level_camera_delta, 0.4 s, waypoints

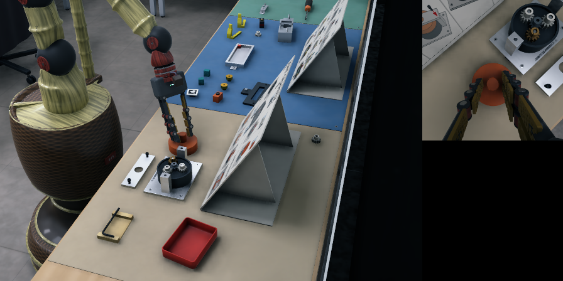R -105 879 1214, 21 92 -34, -85 1 -52, 36. Base. Camera 933, -1 60 80, 100 2 0

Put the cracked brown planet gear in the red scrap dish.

R495478507501500500500
